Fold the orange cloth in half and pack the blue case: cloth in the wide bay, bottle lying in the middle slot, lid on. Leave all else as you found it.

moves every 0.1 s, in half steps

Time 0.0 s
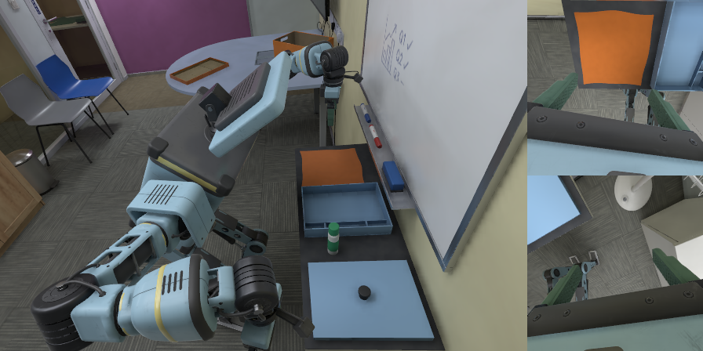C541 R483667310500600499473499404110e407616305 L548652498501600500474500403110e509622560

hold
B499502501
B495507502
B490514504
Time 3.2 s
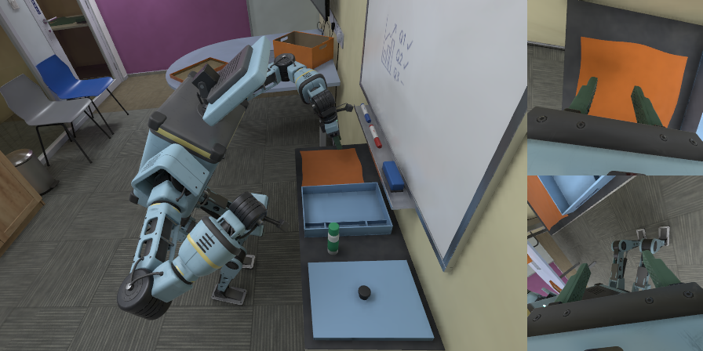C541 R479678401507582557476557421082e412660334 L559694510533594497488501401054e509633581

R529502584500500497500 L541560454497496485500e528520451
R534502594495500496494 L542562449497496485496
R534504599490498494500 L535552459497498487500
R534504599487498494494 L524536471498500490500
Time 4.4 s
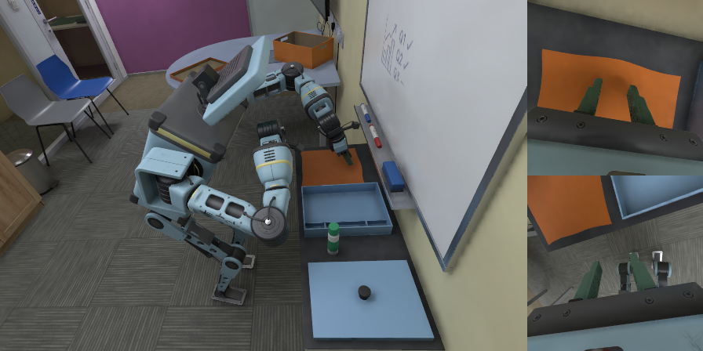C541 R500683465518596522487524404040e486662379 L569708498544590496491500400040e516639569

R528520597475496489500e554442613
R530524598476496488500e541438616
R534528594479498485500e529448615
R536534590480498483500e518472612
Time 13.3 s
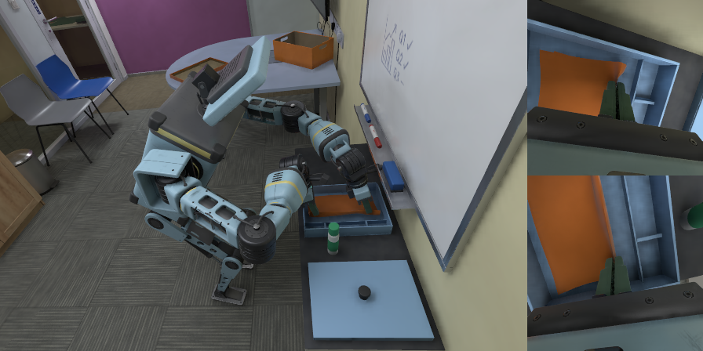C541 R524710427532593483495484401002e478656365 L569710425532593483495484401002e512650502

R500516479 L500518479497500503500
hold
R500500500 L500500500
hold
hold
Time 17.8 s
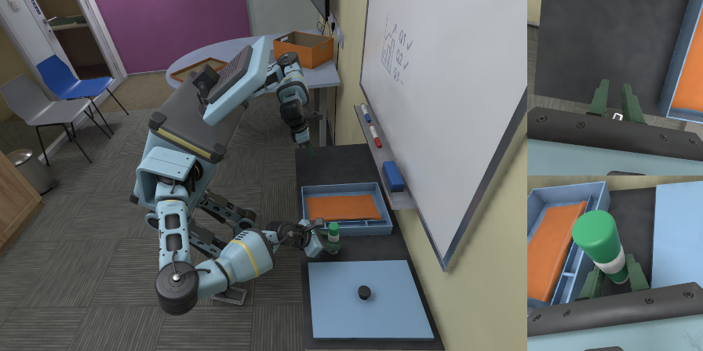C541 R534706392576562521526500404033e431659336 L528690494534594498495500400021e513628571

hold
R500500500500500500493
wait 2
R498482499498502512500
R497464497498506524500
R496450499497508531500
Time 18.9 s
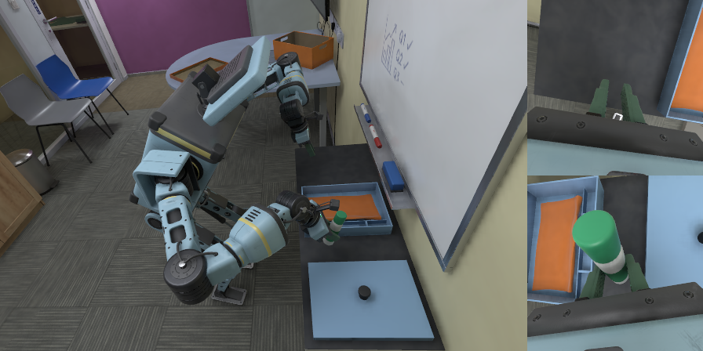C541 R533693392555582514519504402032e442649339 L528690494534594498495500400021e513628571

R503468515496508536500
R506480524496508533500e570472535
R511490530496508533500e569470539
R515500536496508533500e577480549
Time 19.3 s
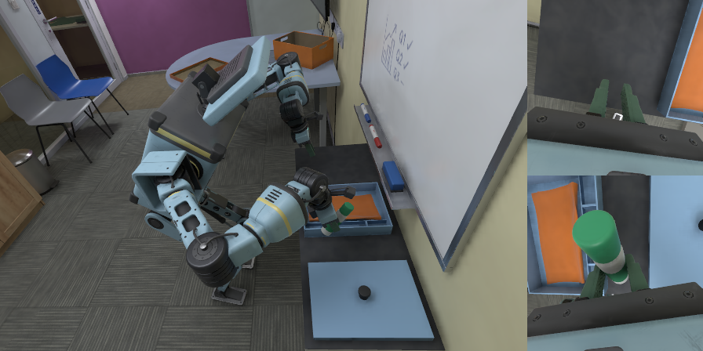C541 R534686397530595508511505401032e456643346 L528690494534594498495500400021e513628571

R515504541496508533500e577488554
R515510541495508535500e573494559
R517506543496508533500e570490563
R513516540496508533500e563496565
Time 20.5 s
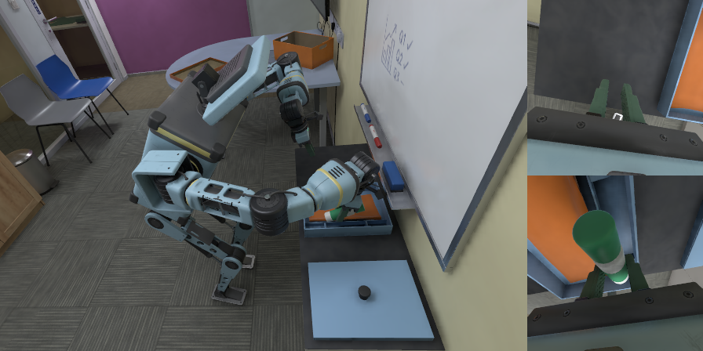C541 R540699415472596501496500400032e487646379 L528690494534594498495500400021e513628571

hold
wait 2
R501500498
hold
hold
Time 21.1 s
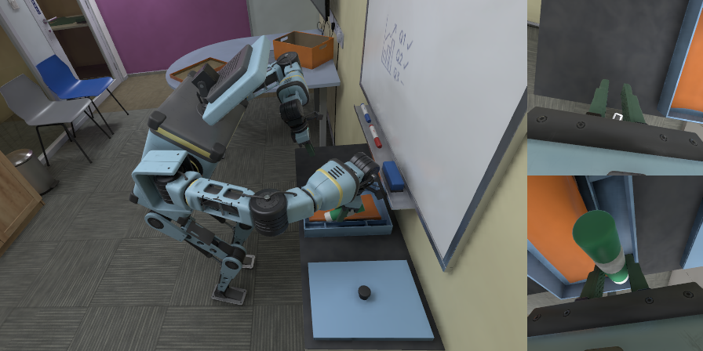C541 R540699415472596501496500400032e487647379 L528690494534594498495500400021e513628571

hold
R503514500500504500508
R503528500500506500500
R504534498500506500500
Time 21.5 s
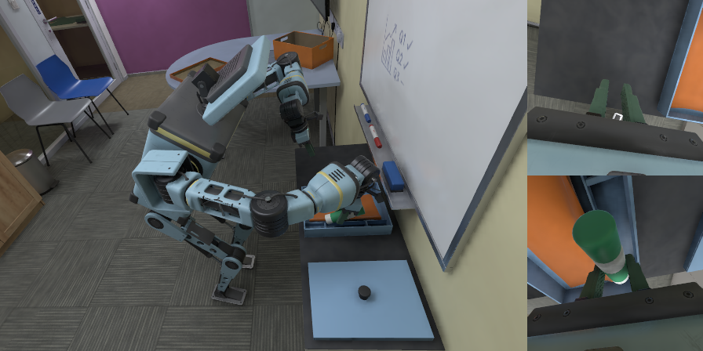C541 R540702415472596502493500400033e487648379 L528690494534594498495500400021e513628571

R506528500
R506522500
R504522501500500500510
R502516501500500500506
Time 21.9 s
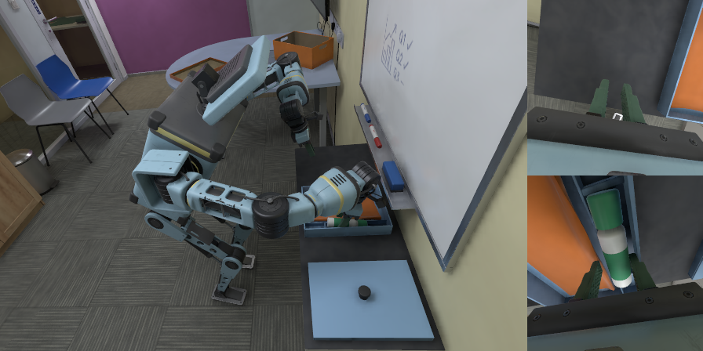C541 R541708415472596502492500400043e487651380 L528690494534594498495500400021e513628571

hold
hold
hold
hold
hold
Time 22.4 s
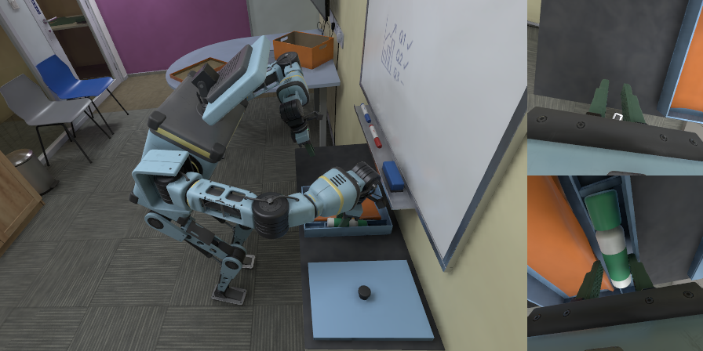C541 R541708414472596501492499400040e487651380 L528690494534594498495500400021e513628571

R500490503
R502474501500500500500
R501456498
R501452496
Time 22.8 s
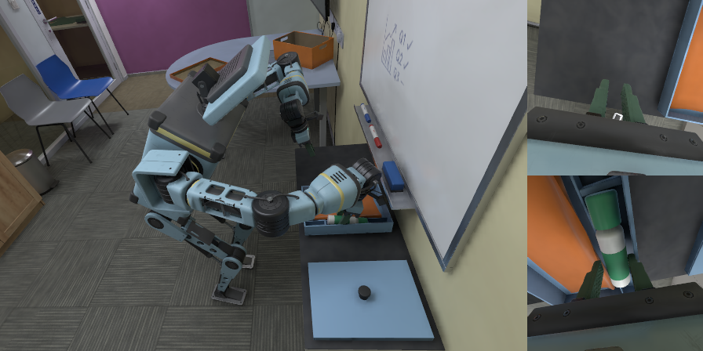C541 R542705415472596501492499400039e488649380 L528690494534594498495500400021e513628571

R501466477500498497500e492474485
R504482454500498494505
R506492427499500492500
R508496410502500488508
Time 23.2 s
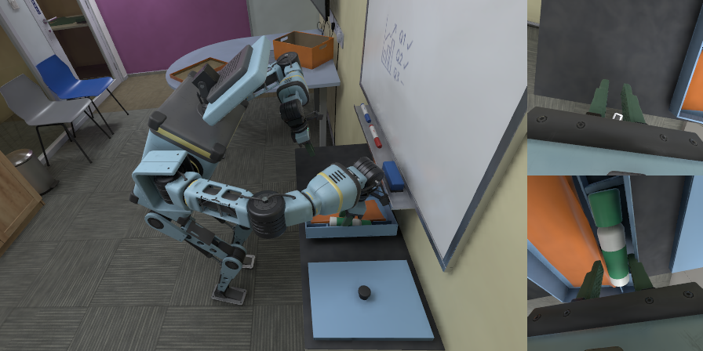C541 R542699406475597501493499400039e485646375 L528690494534594498495500400021e513628571

R508498400500500487500
R509500396499498486511
R509498396499498486500e466492456
R509498396499500486504
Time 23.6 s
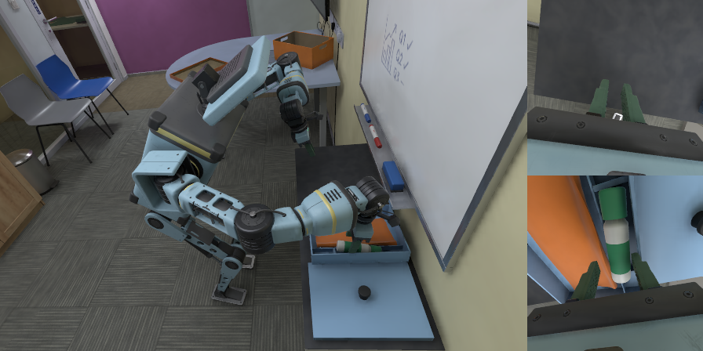C541 R544699384485599501494500400049e478645365 L528690494534594498495500400021e513628571

R508500394499500486500
R508502394499498486503
R508502397497498487500
R507500407499500489500
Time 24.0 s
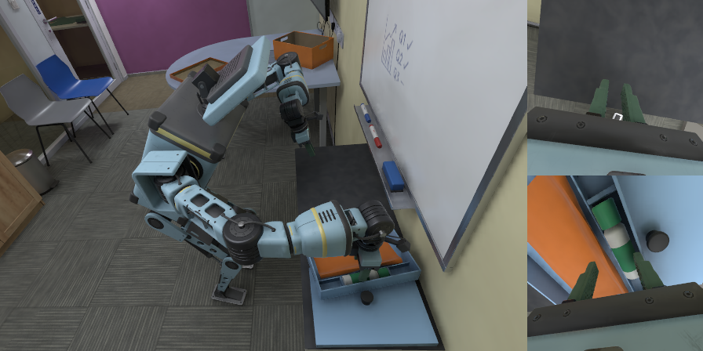C541 R546699362495600501495500400056e472646358 L528690494534594498495500400021e513628571

R506500427499500492500
R504500449498500493500e495492493
R503500471e500492497
R502498488498500499503
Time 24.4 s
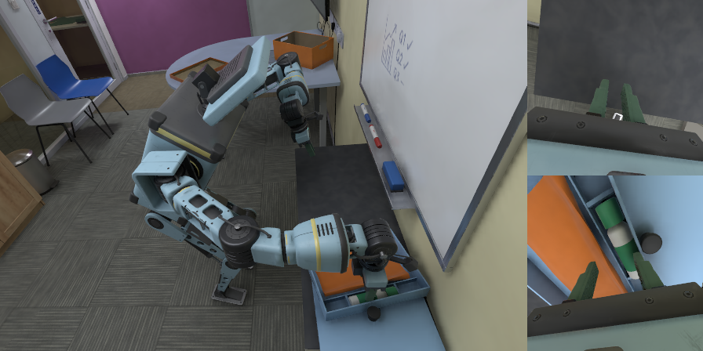C541 R546699350500600501495501400056e470646356 L528690494534594498495500400021e513628571

hold
hold
hold
hold
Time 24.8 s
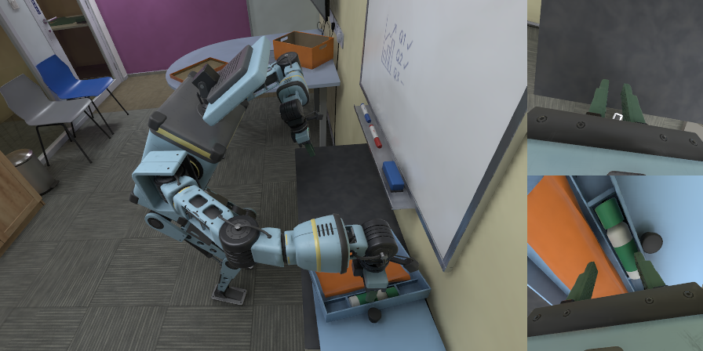C541 R547699350499600501495501400058e470646357 L528690494534594498495500400021e513628571

hold
hold
hold
hold
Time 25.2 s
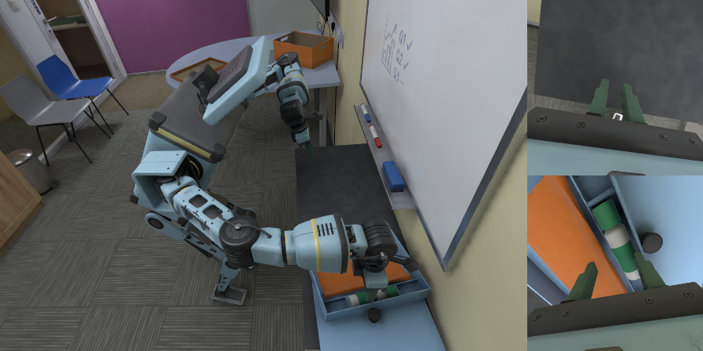C541 R547699350499600500495500400059e470646357 L528690494534594498495500400021e513628571

hold
R502480501
R501462508498500499497
R498460530498496499500
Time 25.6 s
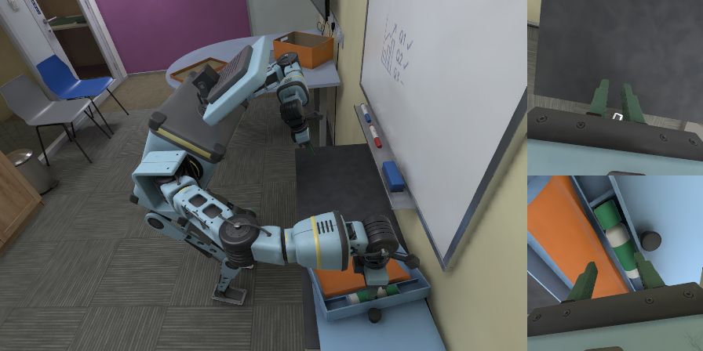C541 R547695351500600500495500400056e470644357 L528690494534594498495500400021e513628571

R493474555500490500497
R494486576502488501500
R494494589500486500497
R492500597500484500500e506492505
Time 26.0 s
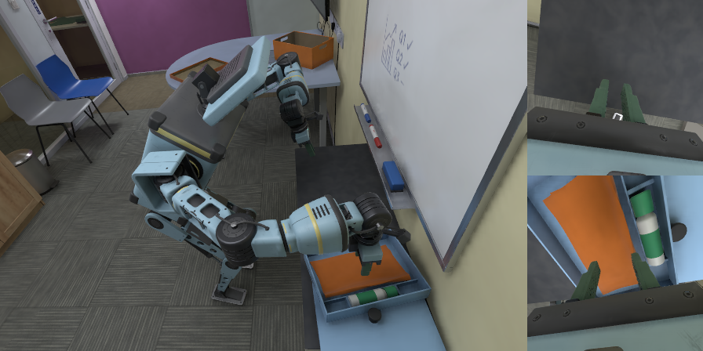C541 R546691366500600500504500400050e469643356 L528690494534594498495500400021e513628571

R491502594502484501497
R492500590502484501500
R492502582500486500497
R493500565500490500500
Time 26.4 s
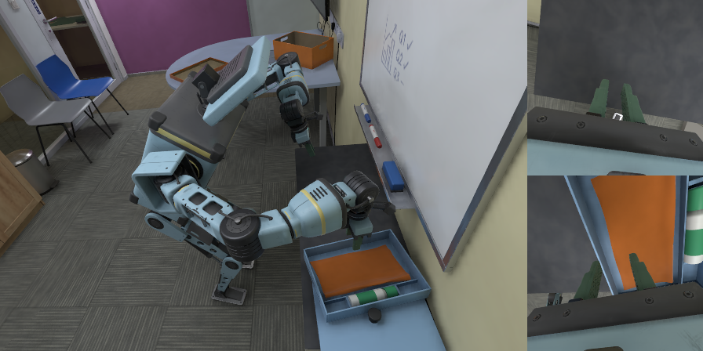C541 R544691385500600500515500401044e472642359 L528690494534594498495500400021e513628571

R495500543502494501497
R499500523502496501500
R499500507500498500497
R500500500
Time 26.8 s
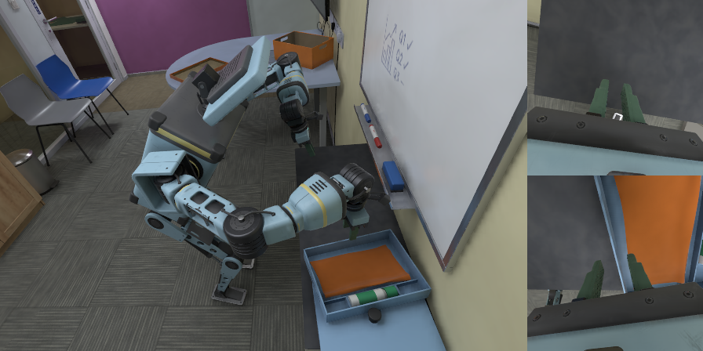C541 R543691391499600500518500402038e473642360 L528690494534594498495500400021e513628571

R500500500500500500497
R500504500500500500493
R498522499
R498542499
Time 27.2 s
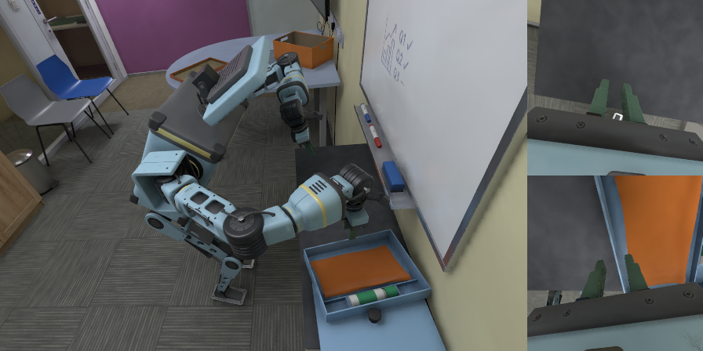C541 R543693391500600500519500402031e473643360 L528690494534594498495500400021e513628571

R498552499e500520497
R498552499501500498497e498518496
R500546500e501518498
R500540500500500500500e502516501
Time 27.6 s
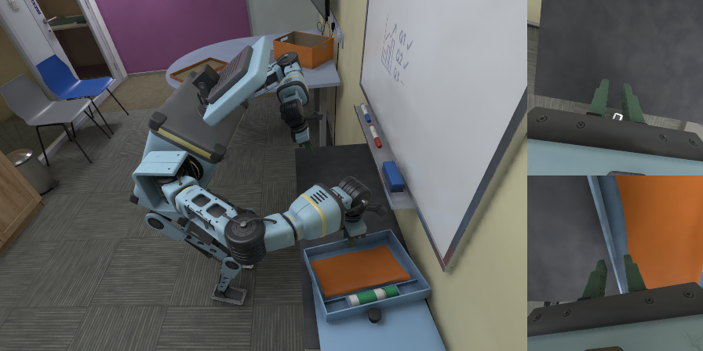C541 R543704391500600500519500402028e473647359 L528690494534594498495500400021e513628571

R499526502
hold
hold
R500500500500500500472
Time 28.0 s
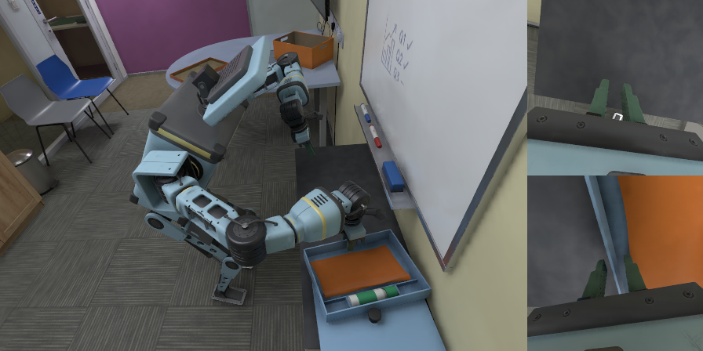C541 R543707391500600500519500402028e473649359 L528690494534594498495500400021e513628571

hold
hold
hold
hold
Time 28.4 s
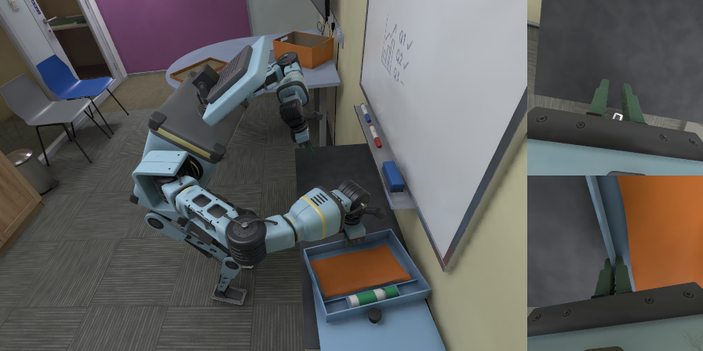C541 R543706391500600499518499402004e473648359 L528690494534594498495500400021e513628571

hold
R499492502
R498480506
R500474513
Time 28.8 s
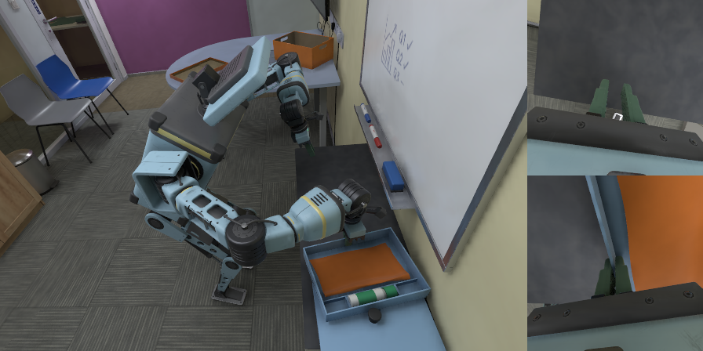C541 R543705392499600501519501402004e473648359 L528690494534594498495500400021e513628571

R499474520
R499476523
R499480520
R499488510496500499500
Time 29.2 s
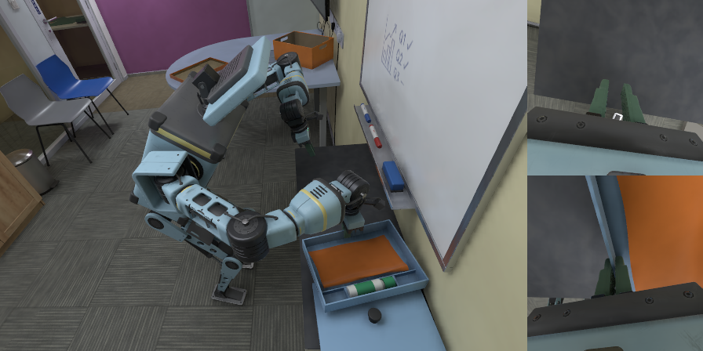C541 R543701396499600501518501402004e474646361 L528690494534594498495500400021e513628571

hold
R500498500
R500498500496500499500
hold
R500498503
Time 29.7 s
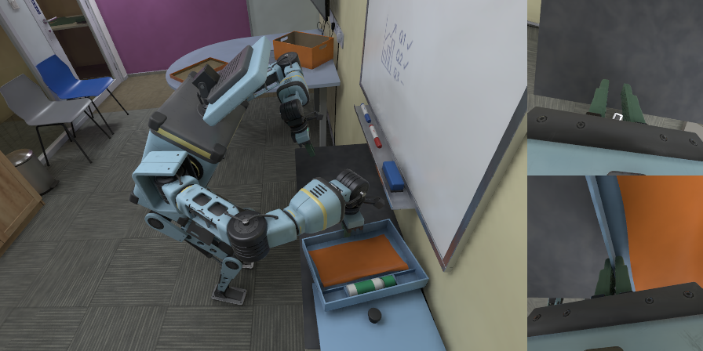C541 R543701396500600500518501402004e474646361 L528690494534594498495500400021e513628571

R504498524496502499500
R506498549496506499500
R508498572497508500500e532498537
R509500583497510500500e534498544
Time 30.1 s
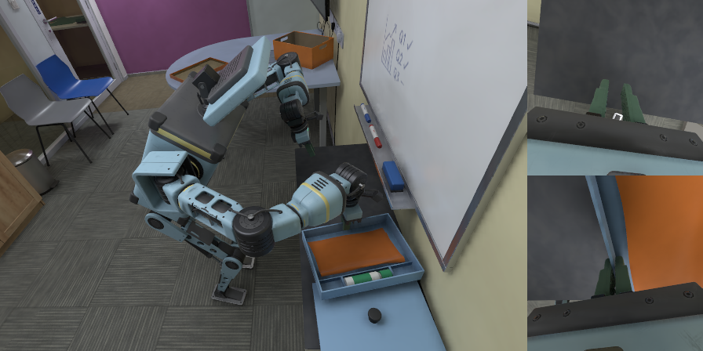C541 R544701406500600500514500401004e478646365 L528690494534594498495500400021e513629571

R509500589497510500500e536498551
R511498590496510499500e533496554
R510500591496512499500e535496561
R511500590497512500500e534496565
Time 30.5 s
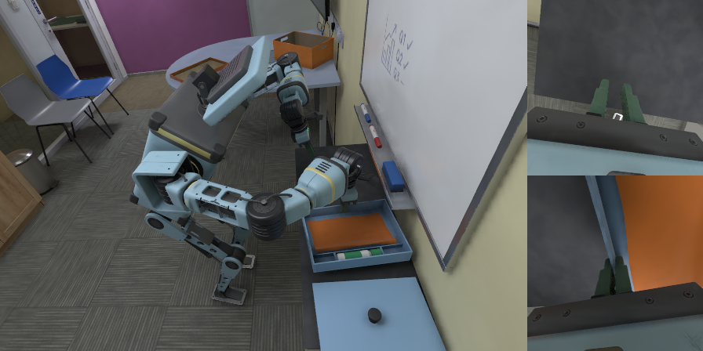C541 R546701425500600500506500400004e486646377 L528690494534594498495500400021e513628571

R511502590497510500500e532498568
R509502589497510500500e527496567
R507504582498508499500e522502560
R506508570496506499500e516504555
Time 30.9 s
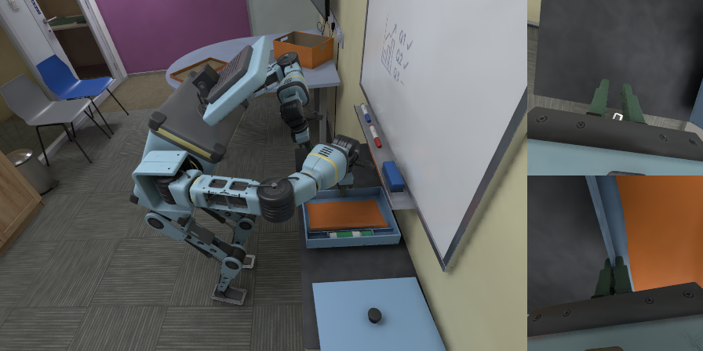C541 R548702442499600500498500400004e492647391 L528691494534594498495500400021e513628571

R504514561496504499500e515506554
R503518552e511508549
R502520541e506508536
R500522528e504510527
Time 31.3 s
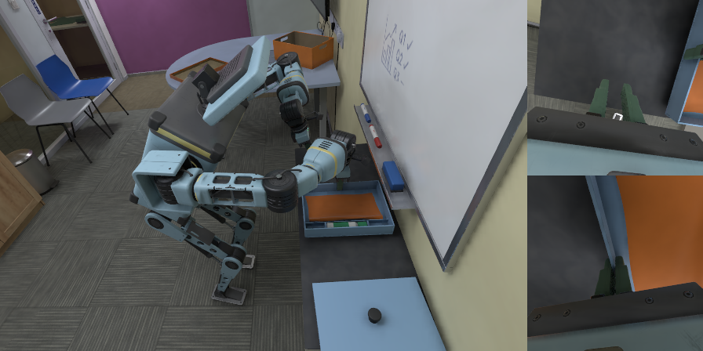C541 R549707456500600500496500400004e495649401 L528690494534594498495500400021e513628571

R500520516e501508517
R500520506499502502522e499508507
R500512500e500504506
R498506499499500502500
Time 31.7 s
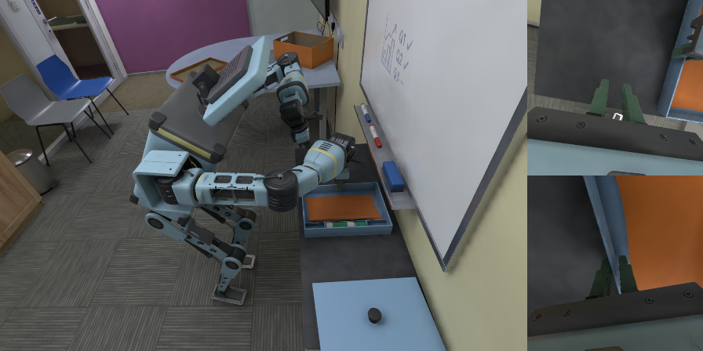C541 R549711458500600500495500400021e495651403 L528690494534594498495500400021e513628571

hold
hold
R500500500
hold
hold
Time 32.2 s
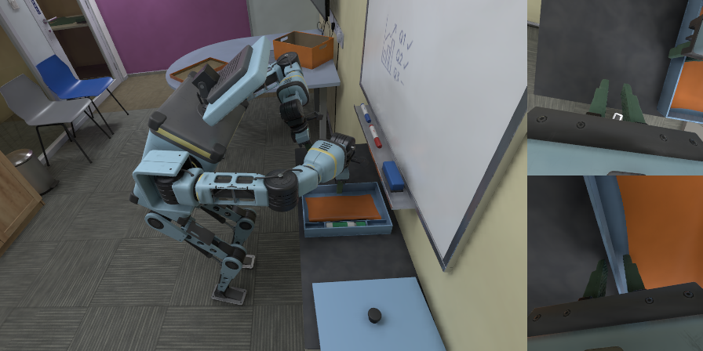C541 R549711458500600500495500400026e495651403 L528690494534594498495500400021e513628571

R500476500
R501450498
R502428491
R501426477500500500504
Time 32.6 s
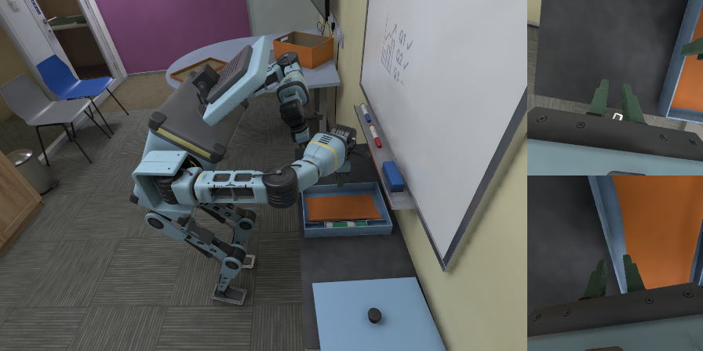C541 R549702457500600500495500400026e495647402 L528690494534594498495500400021e513628571

R501450443e487472453
R500482409500500500504e479484428
R500500391e474498419
R502502389500500500503e474500426
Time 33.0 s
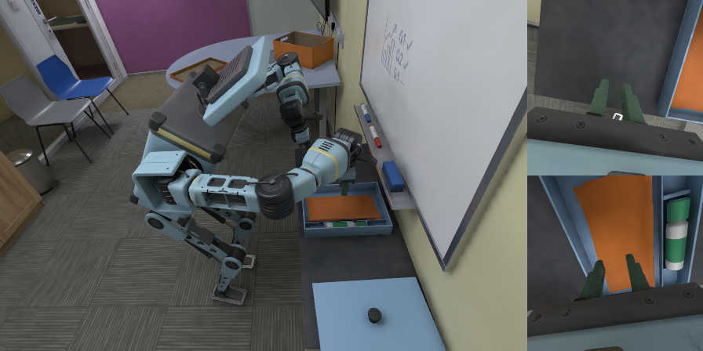C541 R549695440500600500495500400034e491643389 L528690494534594498495500400021e513628571

R500502391e471500432
R502500392500500500504
R500504391
R500504391500500500503
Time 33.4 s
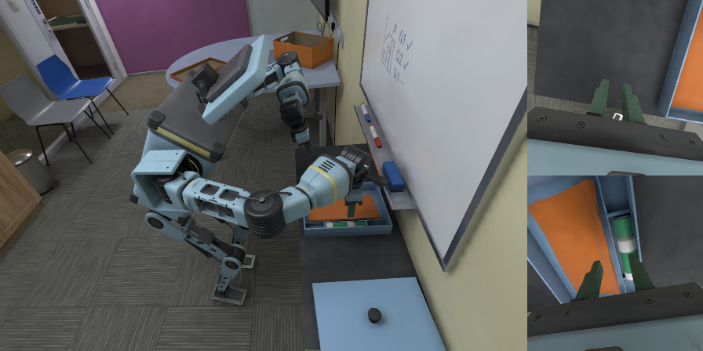C541 R549696417500600500495500400041e484644375 L528690494534594498495500400021e513628571

R502502392
R502502392499500502504e472500458
R502502392e471496463
R502500389498500499503e474498465
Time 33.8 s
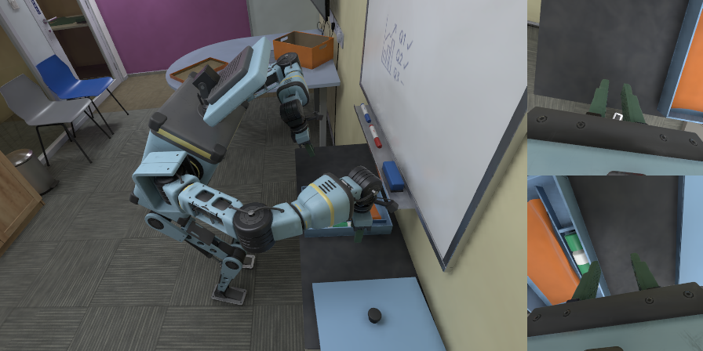C541 R549696390499600500496500400051e478644365 L528690494534594498495500400021e513629571

R503498390e473500470
R500504391500500500503e478502476
R502502392
R502502392498500499504
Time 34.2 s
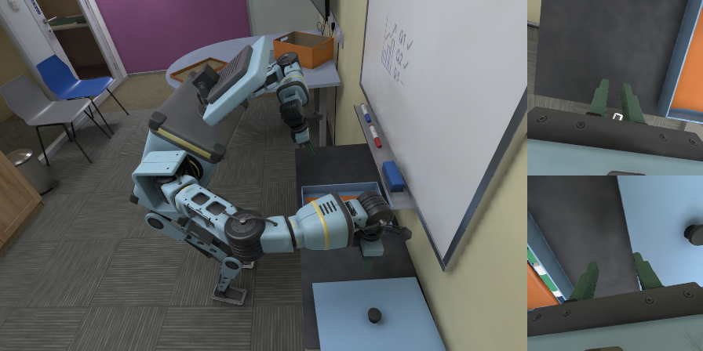C541 R550696367499600501496501400058e473644360 L528690494534594498495500400021e513628571

R500504391
R500504391
R501506396
R500510403
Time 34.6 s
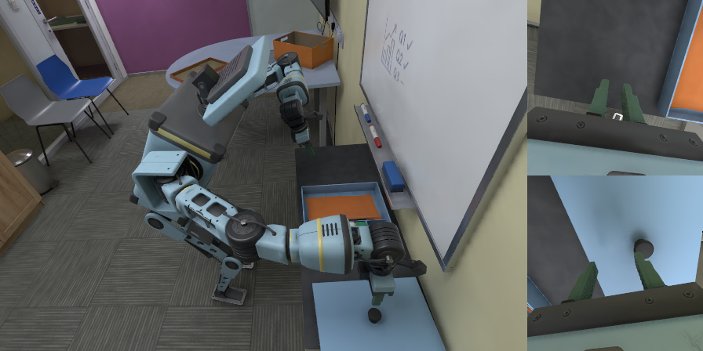C541 R549697344500600501496501400058e474646360 L528690494534594498495500400021e513628571

R499510421
R499508445
R502504473
hold
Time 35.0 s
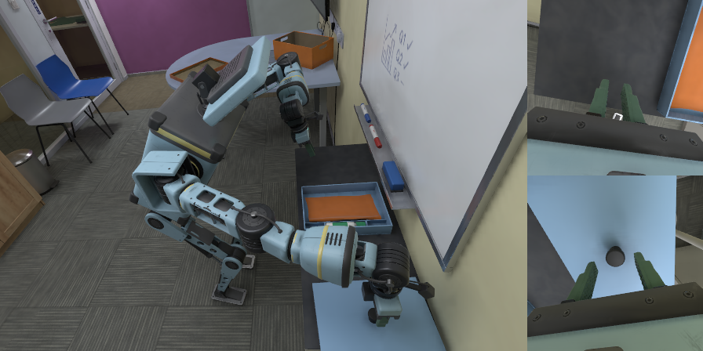C541 R549699334500600501496501400058e479647367 L528690494534594498495500400021e513628571

hold
R500500500
hold
hold
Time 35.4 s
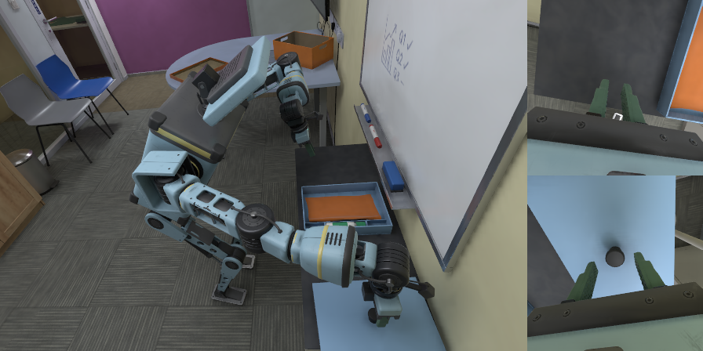C541 R549699334500600500496500400058e479647367 L528690494534594498495500400021e513628571

R499520502
R499542502500500500494
R497550500
R500542500
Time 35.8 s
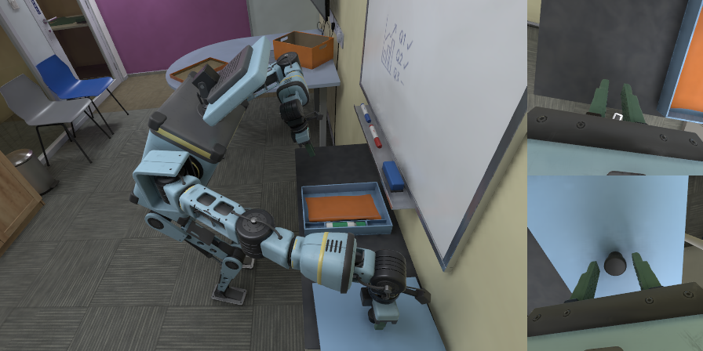C541 R549707334500600500496500400052e478650365 L528690494534594498495500400021e513628571

R500526500
hold
hold
R500500500500500500460
R500500500500500500460
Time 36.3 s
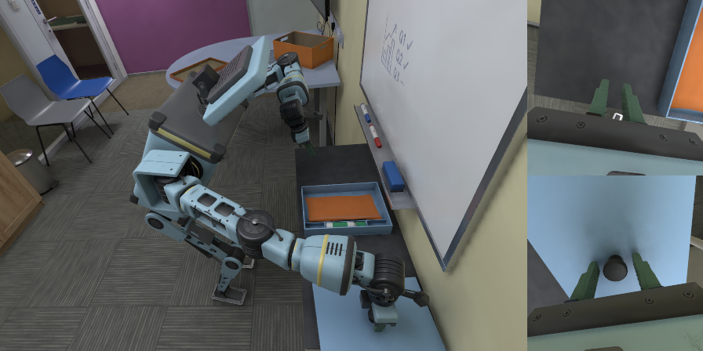C541 R549709334500600500496500400051e478652366 L528690494534594498495500400021e513628571

R500500500500500500460
R500500500500500500464
hold
hold
R500476500
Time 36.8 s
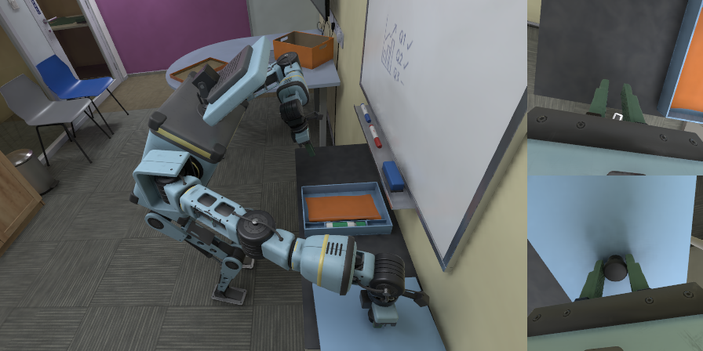C541 R549709334500600500496500400032e479652366 L528690494534594498495500400021e513628571

R500450503
R500426516e487456484
R500422534
R500442562
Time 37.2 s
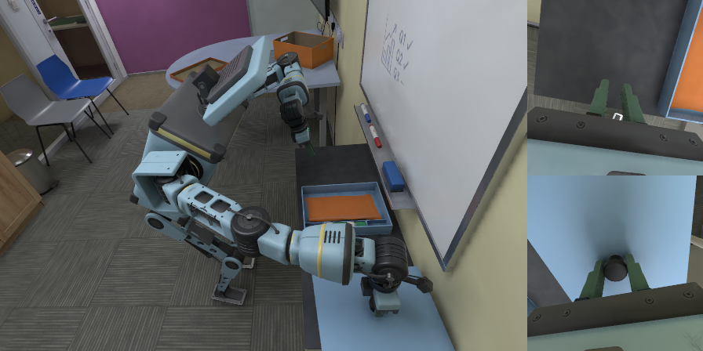C541 R549696338500600500496500400032e476644363 L528690494534594498495500400021e513628571

R499470588
R496488601502502501500
R497494607
R500500609e502498501
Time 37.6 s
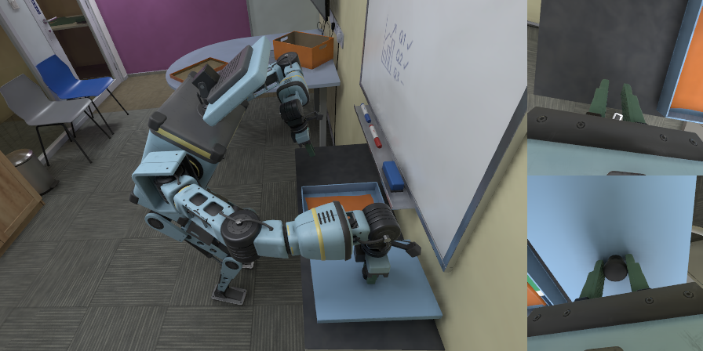C541 R548692358500600500495500400032e472643358 L528690494534594498495500400021e513628571

R500500609e506496508
R498500608502502501500e516492516
R498498608
R498500608
